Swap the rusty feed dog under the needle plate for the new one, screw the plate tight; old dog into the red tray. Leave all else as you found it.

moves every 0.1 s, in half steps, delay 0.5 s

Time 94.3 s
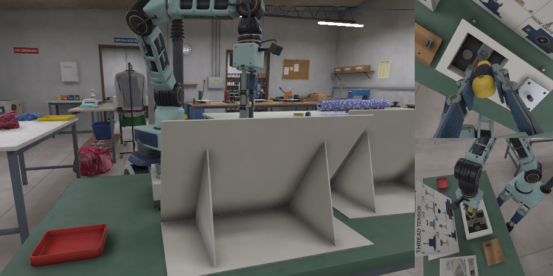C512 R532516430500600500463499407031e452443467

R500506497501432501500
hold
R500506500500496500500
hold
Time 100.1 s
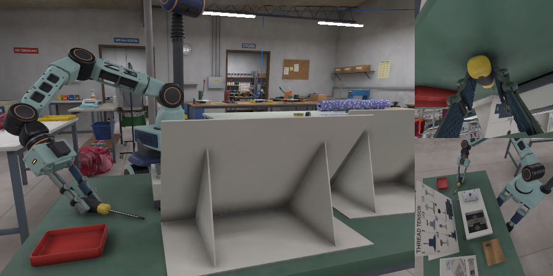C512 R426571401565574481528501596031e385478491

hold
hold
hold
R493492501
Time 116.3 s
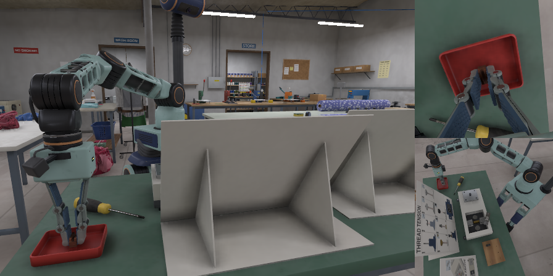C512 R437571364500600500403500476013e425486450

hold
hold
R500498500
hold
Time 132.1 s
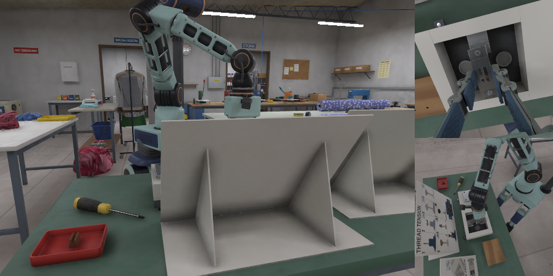C512 R530550440500600500404500473029e456442468

R500514500500502500500
R500514500
R500510500
R500510500
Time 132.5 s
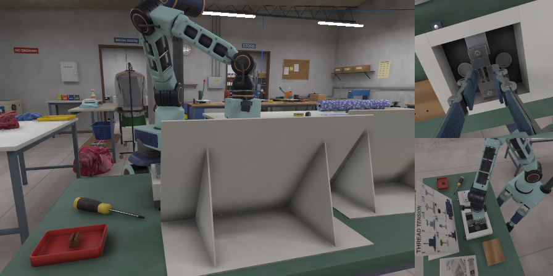C512 R529553439500600500403500476029e456443467

hold
hold
R501506499
R502506496
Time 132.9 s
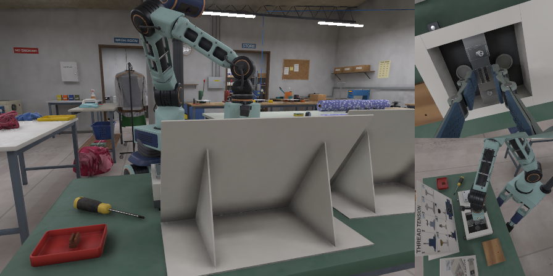C512 R529555439500600501403500477029e457444466

R503506497
R504506499
R504506502
R504506504
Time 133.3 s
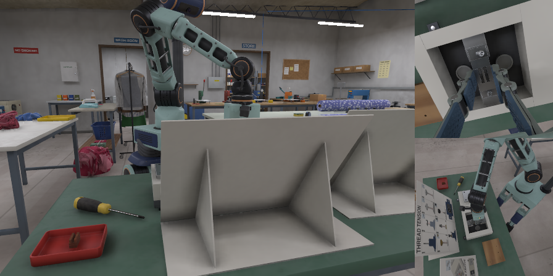C512 R529555439500600500403500477029e457444466

R501506504
R498506504
R497506503
R496506501
R497506500
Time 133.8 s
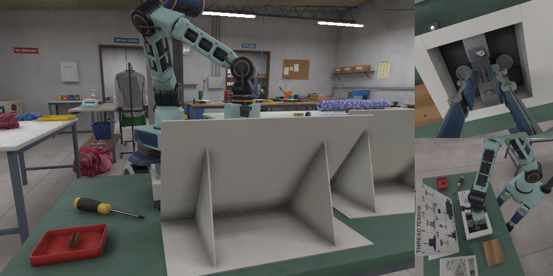C512 R529555439500600500403500476029e457444466

R497506497
R500506497
R502506496
R501506499
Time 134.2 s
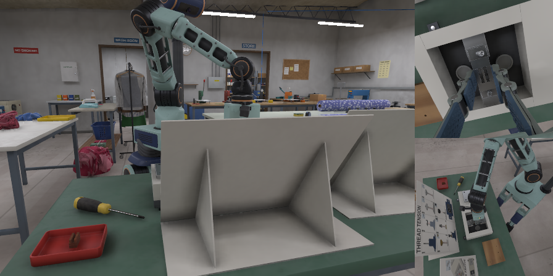C512 R529555439500600500403500477029e457444466

R501506501
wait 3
R501506499
R502506496
R504506496
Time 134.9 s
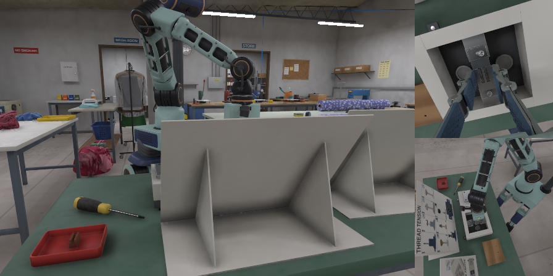C512 R529555439500600500403500477029e457444466

R507506499e502508493
R506506503e500508494
R504506504
R501506507
R498506507
R496506504
R496506501
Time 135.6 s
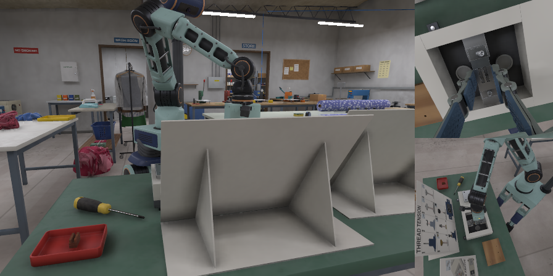C512 R529555439499600500403499476029e457444466

R496506498
R497506494
R500506494
R503506494
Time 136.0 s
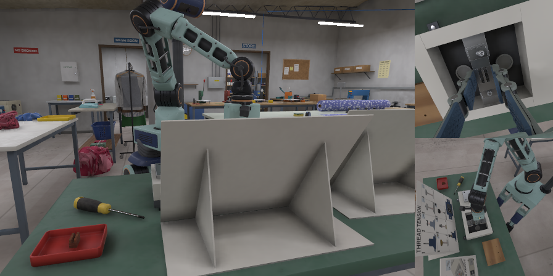C512 R529555439500600500403500476029e456444466

R501506499
R501506501
hold
hold
hold
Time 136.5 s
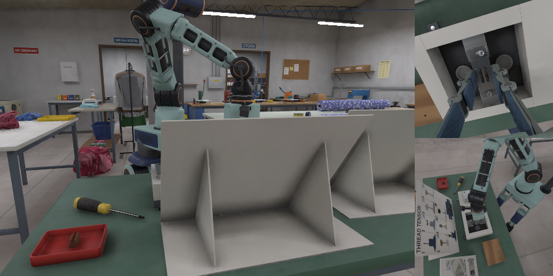C512 R529555439500600500403500476029e457444466

R501504501
R501502501500500500515
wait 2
R500500500
hold
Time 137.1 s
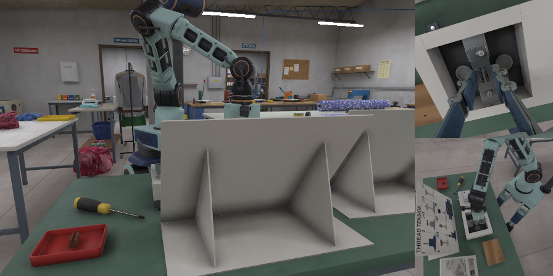C512 R529555439500600500403500476029e457444466

hold
R500496497
R502492493500498500492
R503490486
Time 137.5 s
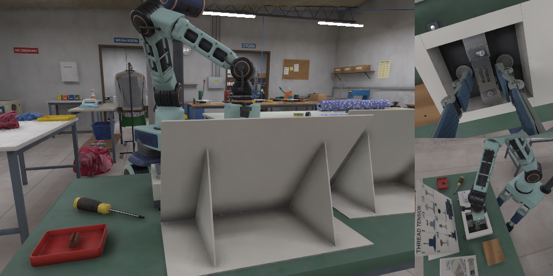C512 R529556439500600500403500476044e457444466

R506492478500498500486
R508496473
R506498472
R505500476
R503500480
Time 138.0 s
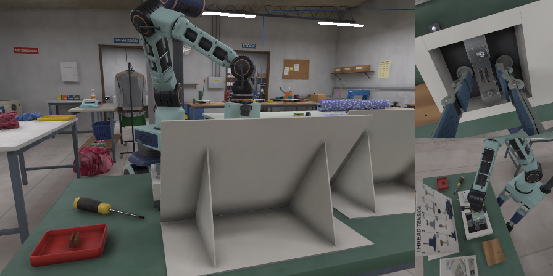C512 R530554437500600500403500476038e457444466

R503500486
R503500492
hold
hold
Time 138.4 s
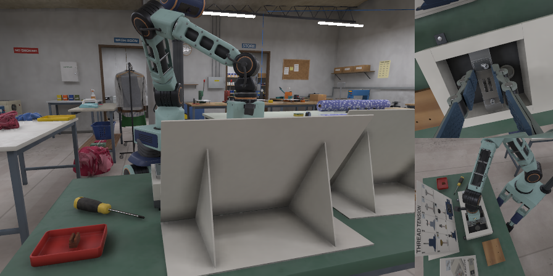C512 R531553432500600500403500475030e458447464

hold
R500500500500500500495
hold
hold
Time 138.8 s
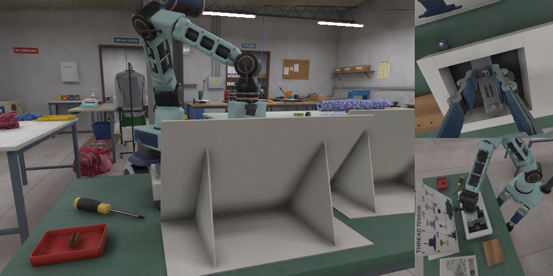C512 R532553430500600500403500475030e459447463

hold
R500500500500500500496
hold
R500500500500500500497
hold
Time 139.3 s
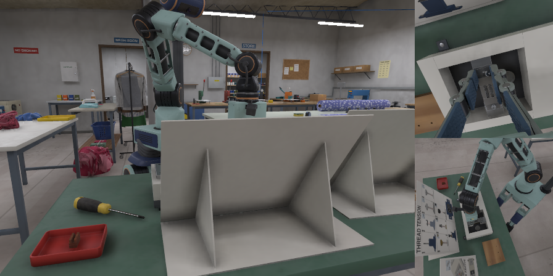C512 R532553430500600500403500475025e459447463

hold
hold
R500500500500500500494
hold
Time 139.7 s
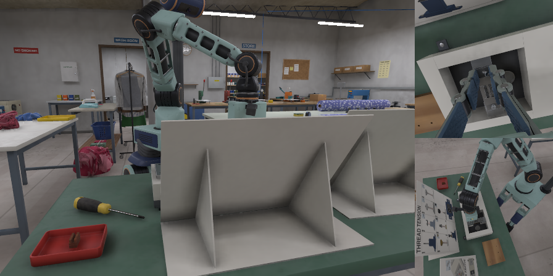C512 R532553430500600500403500475018e459447463

hold
hold
hold
hold
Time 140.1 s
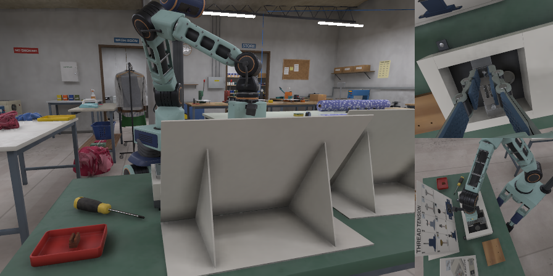C512 R532553430500600500403500475016e459447463

R503500500
hold
R503502500
R503502500
R504500502
Re497504497
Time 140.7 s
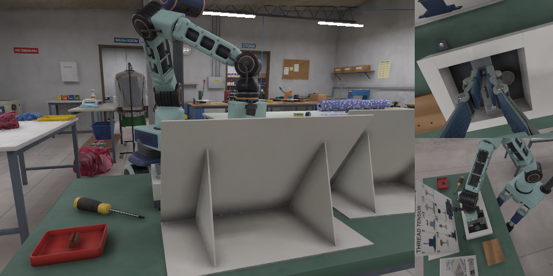C512 R532553430500600500403500475012e459447463

hold
hold
R501492501
R499478501500502500540
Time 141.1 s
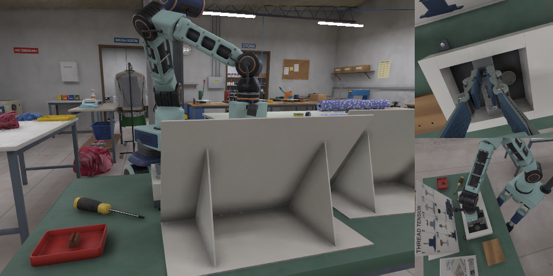C512 R532554430500600500403500475012e459448463

R486462497499506499540
R466454493499510496540
R435454487499520493536e438466539
R406460482499530490500e418464550
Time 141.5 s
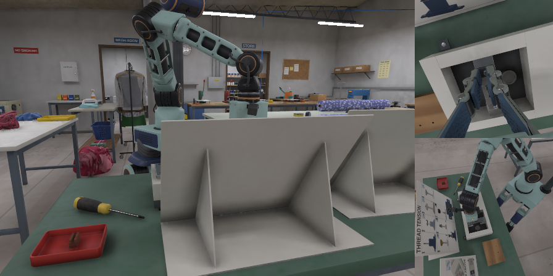C512 R533553430500600500403500475012e459448463

R386468479500536486500e409466564
R379474480500542483500e412470573
R375480479502546482500e416478574
R373484477503550480500e420486570
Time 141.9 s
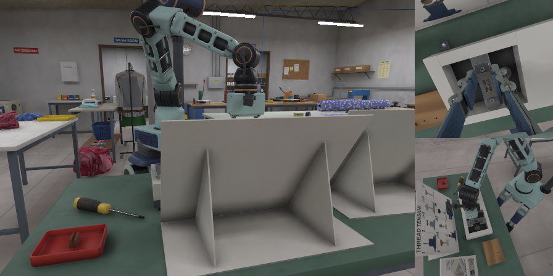C512 R528545429502600499402502481041e451442469

R372490476506558478500e422498566
R373496477509562475500e424508559
R373506477513568471500e422520552
R375514478516570468500e424532542
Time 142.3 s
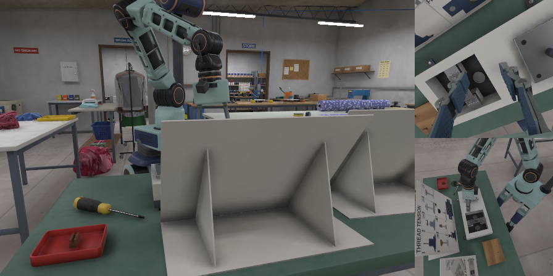C512 R503538425513599496401513510058e432435484

R376520477521570467500e424544533
R376526477524570464500e426552524
R379530477526566464500e429558515
R377532479528560465500e435564507
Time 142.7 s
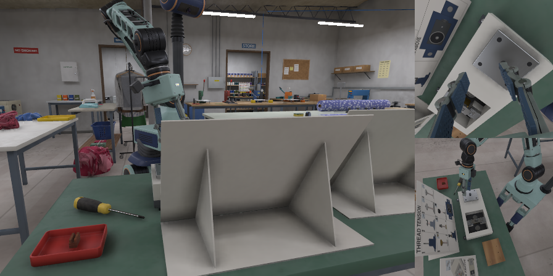C512 R479536420526596493415527546058e419435495

R373532477529556467500e442570500
R376528477529550470500e451572492
R385524477526540475500e462568483
R393520480523534478500e471564478
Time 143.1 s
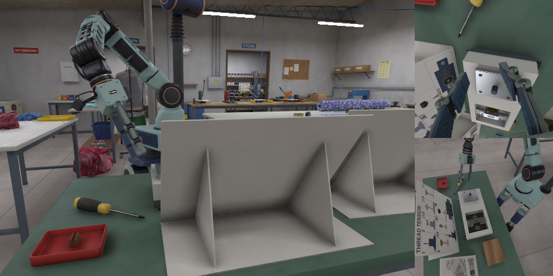C512 R451540415546588487460533585058e402444503

R418514484517524483500e481552480
R449510490512516489500
R478504494
hold
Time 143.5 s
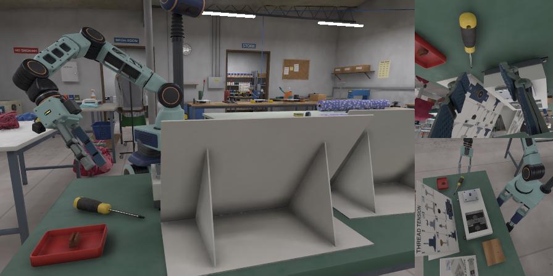C512 R424546410561577483506517598058e389460503

hold
hold
R507508499
R518520496
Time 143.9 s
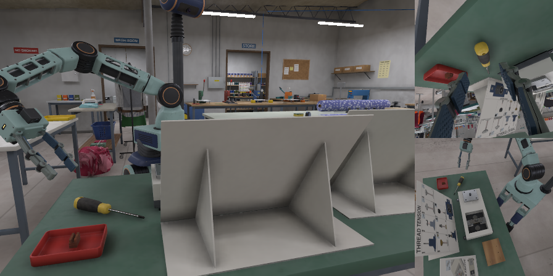C512 R406550407568570481527500596058e384471499

R534536492500502500500
R546548490
R551556490500502500500
R551556490e497516489
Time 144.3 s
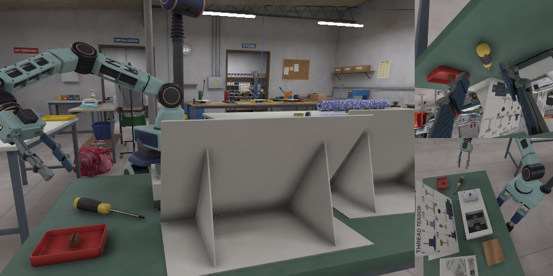C512 R405550406568571481527500596058e384472499

R546548490e497518489
R538540491e500516486
R531532492e503510489
R524524494e502508490
